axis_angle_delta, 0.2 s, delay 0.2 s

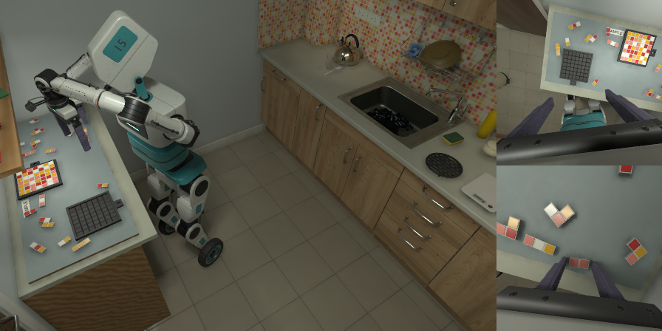R 96 -659 36, 0 0 -100, -19 -98 0, 63. L 372 -19 412, 0 0 -100, 0 -100 0, 128. Base. Camera 705 1091 1256, -55 -43 -72, -63 78 1

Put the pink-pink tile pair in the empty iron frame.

right position: 0.1 0.0 -0.4; rotation: -0.04 -0.02 -1.00 0.5; gripper: 3.9
left position: 0.0 0.0 0.0
base: 0.0 0.0 0.0
